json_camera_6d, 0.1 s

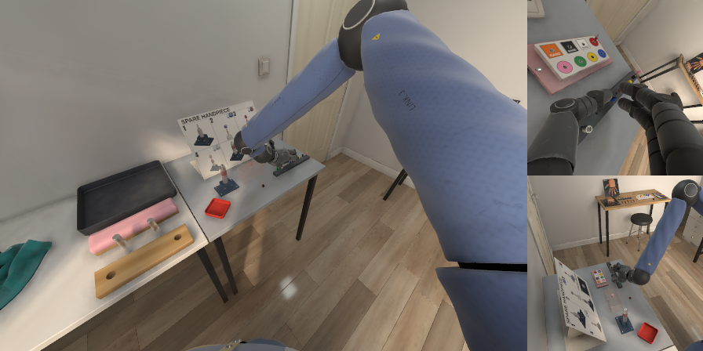R 135 -83 923, 53 1 85, 80 -32 -50, 10, tips 0 -17 177, 15 16 178, -15 16 178. Base. Camera 598, 0 -75 -66
{"arm": {"position": [0.135, -0.083, 0.923], "rotation": [-0.269, -0.946, 0.182, 0.802, -0.324, -0.501], "gripper": 0.010, "thumb": [0.000, -0.017, 0.177], "index": [0.015, 0.016, 0.178], "middle": [-0.015, 0.016, 0.178]}, "base": [0.000, 0.000, 0.000]}

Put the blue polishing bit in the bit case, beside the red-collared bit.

{"arm": {"position": [0.136, -0.078, 0.930], "rotation": [-0.268, -0.946, 0.184, 0.802, -0.325, -0.502], "gripper": 0.010, "thumb": [0.000, -0.016, 0.176], "index": [0.015, 0.015, 0.178], "middle": [-0.015, 0.016, 0.178]}, "base": [0.000, 0.000, 0.000]}
